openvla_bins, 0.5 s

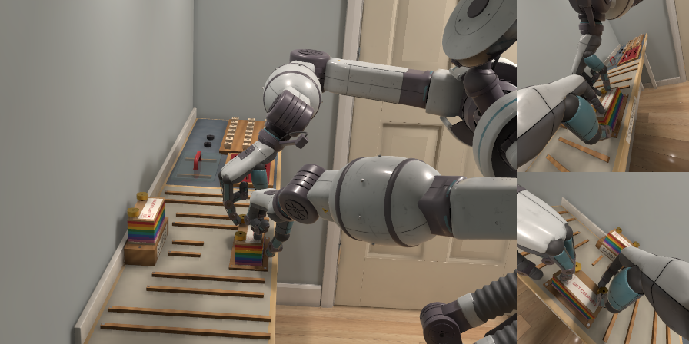R -33 97 1475, 2 95 32, -98 9 -20, 5, tips 21 39 153, 27 75 155, 9 54 80. L 13 145 1373, -16 80 58, 50 58 -65, 18, tips 22 -32 153, 23 -85 155, 9 -54 93. Base. Camera 681, 4 -94 -35

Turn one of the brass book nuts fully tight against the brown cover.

130 129 123 128 112 121 0 128 128 128 127 129 128 128 130 128 128 126 128 129 128 129 34 128 128 128 128 128 128 128 128 128 128 128 128
